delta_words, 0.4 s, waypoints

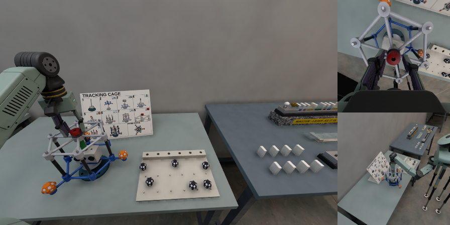R -377 329 379, 0 100 0, 93 0 36, 45. Base. Camera 580, 0 55 83, 100 0 0

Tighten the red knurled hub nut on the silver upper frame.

R down 1 ccw 22
